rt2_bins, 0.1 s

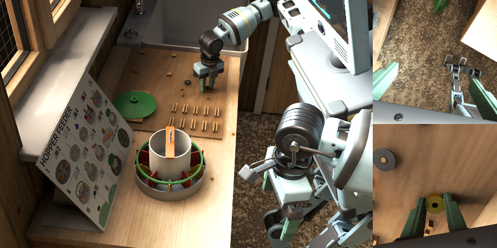R 311 -502 23, 1 1 -100, -94 -35 -1, 27. L 359 376 398, 0 0 -100, 0 -100 0, 110. Base. Camera 633 862 1082, -13 -73 -67, -99 15 4

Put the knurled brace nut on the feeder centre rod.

0 128 128 128 128 128 128 254 128 128 128 128 128 128 0 128 128 128
